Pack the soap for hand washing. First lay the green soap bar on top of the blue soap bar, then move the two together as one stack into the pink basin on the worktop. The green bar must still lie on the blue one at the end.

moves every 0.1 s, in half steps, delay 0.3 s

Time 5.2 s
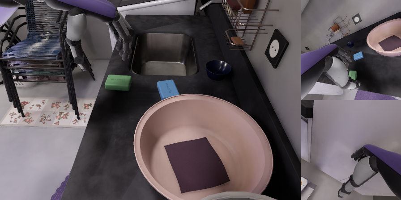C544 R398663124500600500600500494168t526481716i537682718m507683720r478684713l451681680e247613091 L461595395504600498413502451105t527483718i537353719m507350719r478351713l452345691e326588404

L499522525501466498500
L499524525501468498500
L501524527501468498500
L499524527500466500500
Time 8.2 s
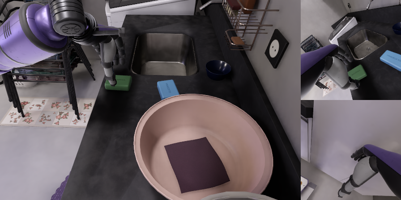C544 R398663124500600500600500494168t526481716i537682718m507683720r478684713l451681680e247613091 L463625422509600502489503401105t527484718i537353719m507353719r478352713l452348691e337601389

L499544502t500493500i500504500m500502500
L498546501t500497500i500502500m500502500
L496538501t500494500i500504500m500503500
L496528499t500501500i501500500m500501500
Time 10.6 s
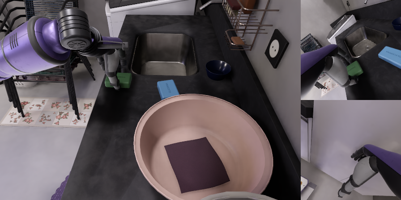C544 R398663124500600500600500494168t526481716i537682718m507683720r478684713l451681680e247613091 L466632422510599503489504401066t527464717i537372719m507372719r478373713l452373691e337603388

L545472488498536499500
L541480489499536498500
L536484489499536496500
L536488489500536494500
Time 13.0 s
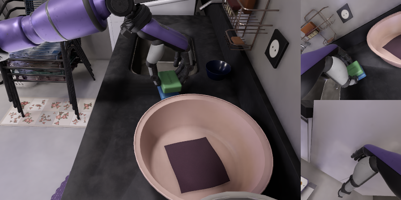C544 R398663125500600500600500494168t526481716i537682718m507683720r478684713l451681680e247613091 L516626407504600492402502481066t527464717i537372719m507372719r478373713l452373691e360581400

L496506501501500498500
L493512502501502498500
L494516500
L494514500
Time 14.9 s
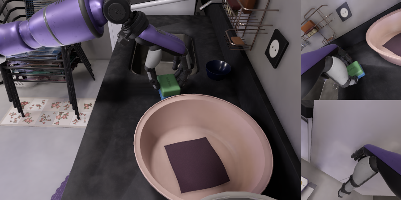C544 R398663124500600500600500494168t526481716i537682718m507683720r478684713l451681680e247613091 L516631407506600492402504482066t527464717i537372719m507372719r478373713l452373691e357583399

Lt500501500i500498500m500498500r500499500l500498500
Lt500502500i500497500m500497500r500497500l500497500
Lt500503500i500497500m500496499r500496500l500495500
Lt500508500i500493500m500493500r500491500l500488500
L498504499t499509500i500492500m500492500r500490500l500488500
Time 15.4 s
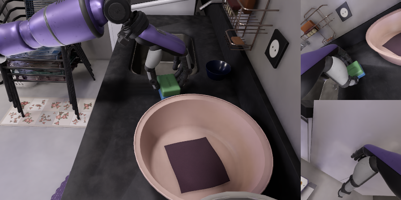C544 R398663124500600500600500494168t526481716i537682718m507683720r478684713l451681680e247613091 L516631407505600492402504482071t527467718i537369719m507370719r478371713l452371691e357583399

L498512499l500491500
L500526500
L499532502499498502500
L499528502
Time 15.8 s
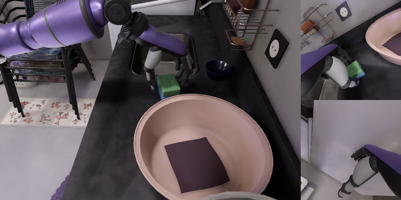C544 R398663124500600500600500494168t526481716i537682718m507683720r478684713l451681680e247613091 L516632407505600492402504482088t526475718i537361719m507361719r478360713l452358691e357583399

L499516502
L496508501
hold
hold
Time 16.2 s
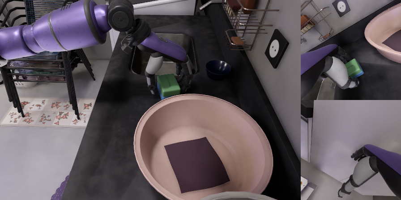C544 R398663124500600500600500494168t526481716i537682718m507683720r478684713l451681680e247613091 L517639407504600491402502482089t526476718i537361719m507361719r478360713l452356691e359584397

hold
hold
hold
L498496501
hold
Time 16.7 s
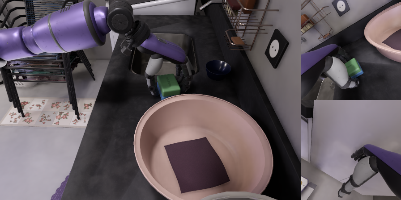C544 R398663124500600500600500494168t526481716i537682718m507683720r478684713l451681680e247613091 L516639407504600492402503481089t526476718i537361719m507361719r478360713l452356691e358585397

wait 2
Lt500493500i500504500m500504500r500504500l500503500
Lt500486500i500512500m500512500r500512500l500511500
Lt500487500i500512500m500512500r500512500l500511500
Lt500501500i500512500m500512500r500512500l500511500
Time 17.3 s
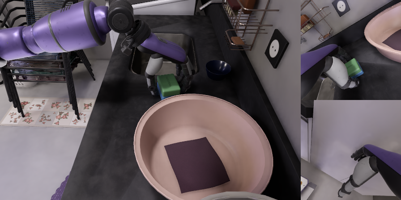C544 R398663124500600500600500494168t526481716i537682718m507683720r478684713l451681680e247613091 L516639407504600492402503481089t526476718i537361719m507361719r478360713l452356691e358585397

Lt501495499i500502499m500499499r500502500l500503500
Lt501479496i499506498m500500498
Lt502464492i499511497m500502498r500497500
Li499515497m500507498r500503499
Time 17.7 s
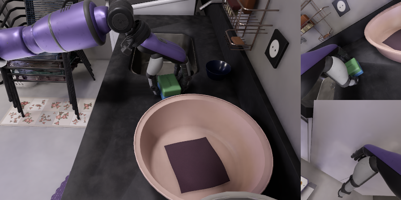C544 R398663124500600500600500494168t526481716i537682718m507683720r478684713l451681680e247613091 L517639407504600492402503481069t526469718i537374720m507374720r478374713l452370691e358585397

L498496501t502467493i500520497m501512498r500506498l500503500
L498488501i500521496
L498476501
L498454499t501467492
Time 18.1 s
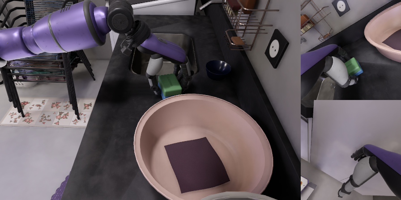C544 R398663124500600500600500494168t526481716i537682718m507683720r478684713l451681680e247613091 L516639407504600492402503481066t527462717i536370719m507370719r478371713l452370691e358585397

L497434497
L498410493
L499398487
L503390474
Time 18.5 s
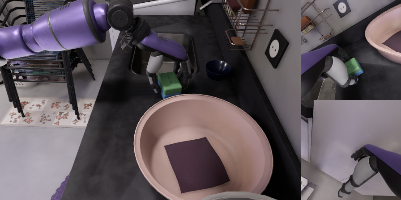C544 R398663124500600500600500494168t526481716i537682718m507683720r478684713l451681680e247613091 L517633407505600492402503481066t527463717i537371719m507372719r478373712l452372691e358583399

L504398455
L510410434
L513426418
L515448402
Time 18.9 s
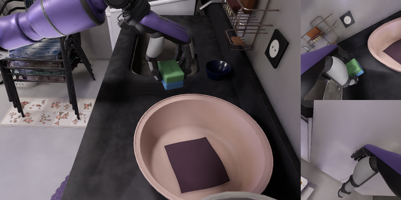C544 R398663124500600500600500494168t526481716i537682718m507683720r478684713l451681680e247613091 L517613403505600492402504481066t527463717i537371719m507372719r478373712l452372691e363577401

L517468395498500499500
L518484391
L518490391
L516494390
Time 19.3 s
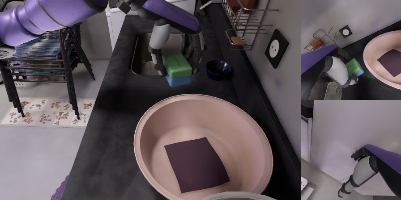C544 R398663124500600500600500494168t526481716i537682718m507683720r478684713l451681680e247613091 L521600385505600493402503480066t527463717i537371719m507372719r478373712l452372691e372577396

L516496392498504499500
L516496390
L518498393
L517504395t500467492m500510497r501503500
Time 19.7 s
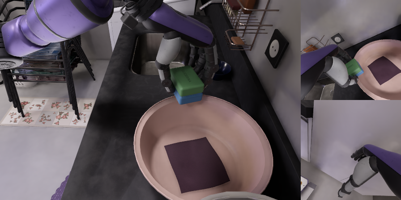C544 R398663124500600500600500494168t526481716i537682718m507683720r478684713l451681680e247613091 L525599362505600493402503479066t527463717i537371719m507372719r478373712l452372691e381580387

L516510400
L511516418497502497500
L507522440
L501522467
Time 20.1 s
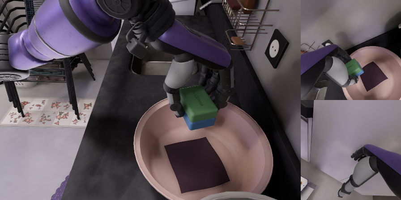C544 R398663124500600500600500494168t526481716i537682718m507683720r478684713l451681680e247613091 L530601339504600492402503480066t527463717i537371719m507372719r478373712l452372691e390584376

L499518487
hold
hold
hold
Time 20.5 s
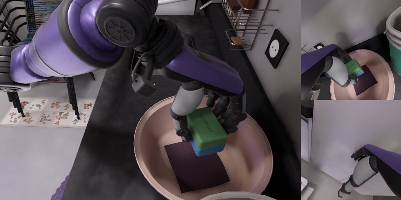C544 R398664124500600500600500494168t526481716i537682718m507683720r478684713l451681680e247613091 L532606328505600492402503481066t526463717i537371719m507372719r478372713l452372691e391587371

hold
L498504501
L498512501502498501500
L496528499
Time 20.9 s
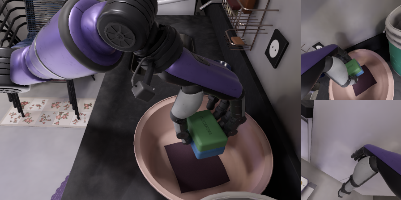C544 R398663124500600500600500494168t526481716i537682718m507683720r478684713l451681680e247613091 L532607328505599491402504481066t526463717i537371719m507372719r478372713l452372691e390587371

L496540499
L496558499
L498568501502500499500
L496570499
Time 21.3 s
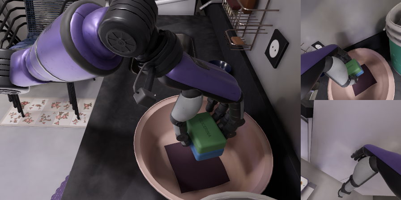C544 R398664124500600500600500494168t526481716i537682718m507683720r478684713l451681680e247613091 L532611328505600492402503480066t526463717i537371719m507372719r478372713l452372691e389589370

L496564499e497516482
L496550501e500510484
L497536503e505508483
L497520503e509506484
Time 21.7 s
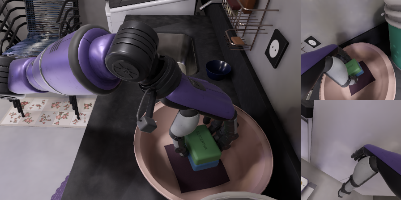C544 R398664124500600500600500494168t526481716i537682718m507683720r478684713l451681680e247613091 L532626328504600493402503481066t526463717i537371719m507372719r478372713l452372691e384594369

L496512501e513502483
L496504499e518500482
L496502499e518498482
Le519498483
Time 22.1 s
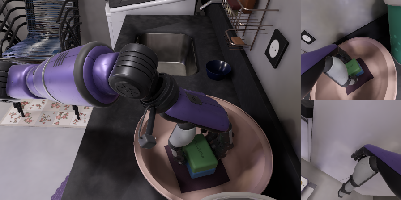C544 R398664124500600500600500494168t526481716i537682718m507683720r478684713l451681680e247613091 L532635328505600493402503481066t526463717i537371719m507372719r478372713l452372691e382596369

hold
hold
L498502501500498500500t500483497i500510498m500506498r500502500
Lt500501500i500501500m500501500r500501500
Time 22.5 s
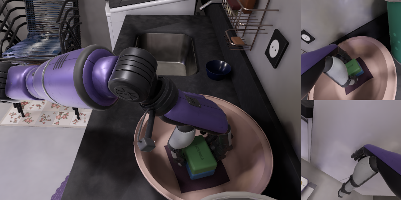C544 R398663124500600500600500494168t526481716i537682718m507683720r478684713l451681680e247613091 L532635328505600493402504481066t526463717i537371719m507372719r478372713l452372691e382596369

Lt500502500i500499500m500499500r500499500l500498500
Lt500502500i500497500m500497500r500497500l500497500
Lt500502500i500496500m500496500r500495500l500495500
Lt500508500i500493500m500492500r500491500l500488500
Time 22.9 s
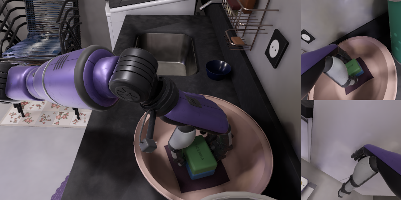C544 R398663124500600500600500494168t526481716i537682718m507683720r478684713l451681680e247613091 L532636328505600493402503480069t527466717i537370719m507371719r478372713l452372691e382596368

Lt500516500i500485500m500485500r500484500l501486500
L498496501t500518500i500484500m500484500r500483500l500481500
L498486501i500491500
L498472501i500497500
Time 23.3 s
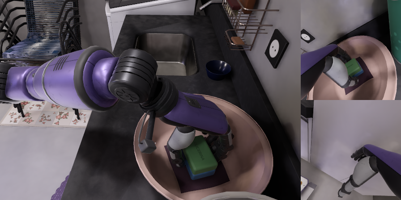C544 R398664124500600500600500494168t526481716i537682718m507683720r478684713l451681680e247613091 L532636328505600493402504480089t526475717i537359719m507360719r478360713l452359692e382596368

L498444499
L498422499
L498398499
L496388501
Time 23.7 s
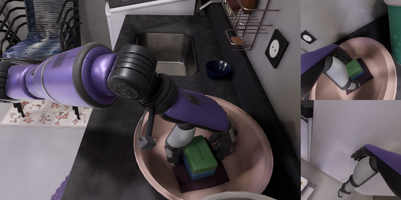C544 R398664124500600500600500494168t526481716i537682718m507683720r478684713l451681680e247613091 L532631328505600493402504480110t526487717i537350719m507350719r478349713l451346692e383595369

L494382500
L488386499
L464398496e539460501
L437414495e518472511
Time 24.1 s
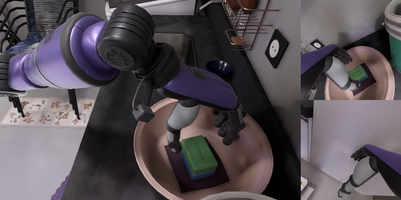C544 R398663124500600500600500494168t526481716i537682718m507683720r478684713l451681680e247613091 L532608328506600493402505479111t526487717i537350719m507350719r478349713l451346692e390588370

L410440493
L396464492
L399486490
L413496492
